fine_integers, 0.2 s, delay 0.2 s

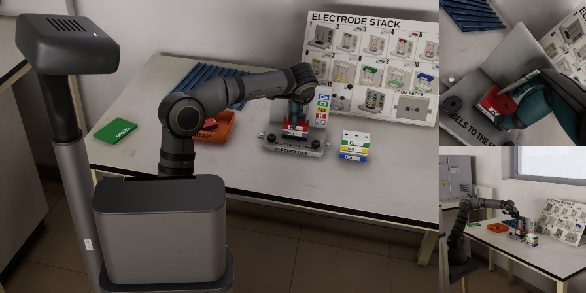R 392 -328 77, 0 0 -100, 96 -29 0, 45, tips 13 10 105, 18 68 106, 4 68 105. Base. Camera -731 -79 843, 79 -2 -61, -4 -100 -1
39229,-32780,7655,25178,18758,-22,4515,1277,1030,10455,1810,6813,10551,370,6796,10495,0,0,0

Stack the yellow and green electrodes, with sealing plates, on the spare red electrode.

39122,-32890,15812,25193,18760,-8,4543,1284,990,10455,1808,6875,10552,372,6900,10492,5,6,3
